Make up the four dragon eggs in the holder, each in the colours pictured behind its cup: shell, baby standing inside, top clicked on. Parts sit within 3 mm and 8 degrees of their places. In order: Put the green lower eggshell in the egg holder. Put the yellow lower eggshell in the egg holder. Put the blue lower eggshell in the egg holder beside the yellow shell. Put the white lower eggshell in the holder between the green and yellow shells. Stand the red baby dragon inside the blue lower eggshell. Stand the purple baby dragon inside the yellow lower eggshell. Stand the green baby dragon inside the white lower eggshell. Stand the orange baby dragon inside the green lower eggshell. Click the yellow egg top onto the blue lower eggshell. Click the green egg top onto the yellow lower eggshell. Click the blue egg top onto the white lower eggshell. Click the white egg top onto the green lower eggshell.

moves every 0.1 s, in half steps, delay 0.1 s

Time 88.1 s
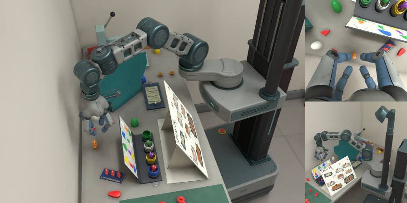C543 R433733463499600500453499412036t500472657i528500657m500528657r472500657e490657508

R468562502500542496500
R484534500500524500500
hold
R500500502
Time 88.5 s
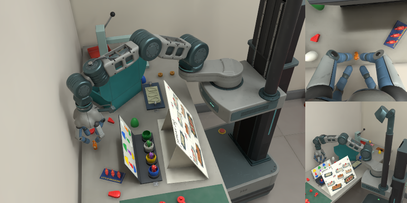C543 R429741464500600500436500423036t500472657i528500657m500528657r472500657e486663506

hold
hold
R500514500
R500526498
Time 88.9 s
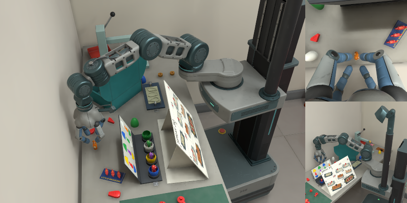C543 R429742464500600500437500423036t500472657i528500657m500528657r472500657e486664506

R500534498
R500530500t500504500i496500500m500496500r504500500
R500524500
R500516500m500496500r504500500
